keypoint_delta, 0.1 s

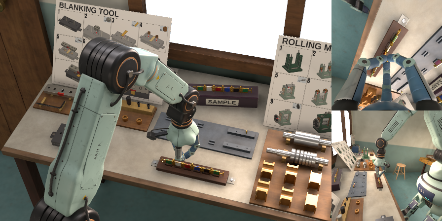R -13 1300 1038, -1 100 0, 31 0 95, 1, tips 0 -7 146, 8 4 146, -8 4 146. Camera 2171, -4 73 69, 100 5 0

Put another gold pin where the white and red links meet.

R500500500502501504499501496t500508496i488495494m513495492
